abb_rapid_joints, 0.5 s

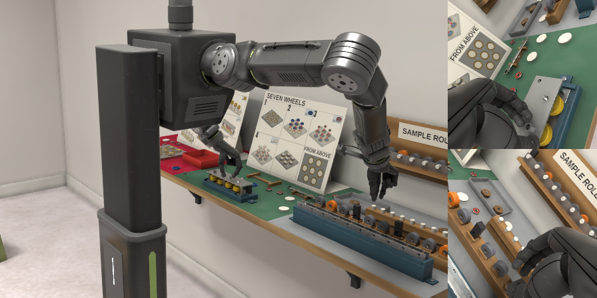R joints -19 101 -21 119 43 -17 47, 400 -379 152, 0 0 -100, 96 29 0, 16, tips 12 25 104, 20 54 105, 5 54 106, -8 33 55, -18 33 50. L joints 41 67 -90 130 13 -46 57, 342 176 73, -3 2 -100, -86 52 4, 18, tips 13 -23 105, 20 -55 105, 5 -54 105, -8 -33 55, -18 -33 50. Torso joints 824. Base. Camera -705 -1219 640, 57 78 -27, 81 -59 1
T_ROB_R: MoveAbsJ [-18.7,101.0,-21.5,119.0,43.1,-16.8,47.1], vmax, fine, tool0;
T_ROB_R: g_MoveTo 16.3;
T_ROB_R: Set_thumb [12.3,25.0,104.3];
T_ROB_R: Set_index [20.1,53.7,105.4];
T_ROB_R: Set_middle [5.0,54.1,105.7];
T_ROB_R: Set_ring [-8.3,33.5,55.4];
T_ROB_R: Set_little [-18.0,33.1,50.2];
T_ROB_L: MoveAbsJ [40.7,66.7,-89.8,129.8,13.5,-46.3,57.3], vmax, fine, tool0;
T_ROB_L: g_MoveTo 18.4;
T_ROB_L: Set_thumb [12.9,-23.4,104.7];
T_ROB_L: Set_index [19.7,-54.5,105.1];
T_ROB_L: Set_middle [5.5,-54.4,105.3];
T_ROB_L: Set_ring [-8.0,-33.3,55.0];
T_ROB_L: Set_little [-18.0,-33.0,50.2];
Set_torso [824.4];
Set_base [0.0,0.0,0.0];

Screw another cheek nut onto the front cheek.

T_ROB_R: MoveAbsJ [-18.6,101.0,-21.5,119.0,43.0,-16.9,47.1], vmax, fine, tool0;
T_ROB_R: g_MoveTo 16.4;
T_ROB_R: Set_thumb [12.3,24.6,104.4];
T_ROB_R: Set_index [20.1,53.8,105.3];
T_ROB_R: Set_middle [5.0,54.2,105.7];
T_ROB_R: Set_ring [-8.3,33.4,55.3];
T_ROB_R: Set_little [-17.8,33.1,50.3];
T_ROB_L: MoveAbsJ [27.2,55.6,-80.0,131.6,-2.0,-80.4,91.6], vmax, fine, tool0;
T_ROB_L: Set_thumb [13.0,-23.8,104.4];
T_ROB_L: Set_index [19.7,-53.7,105.1];
T_ROB_L: Set_middle [5.5,-54.7,105.3];
T_ROB_L: Set_little [-17.9,-33.1,49.7];
Set_base [0.0,0.1,0.0];
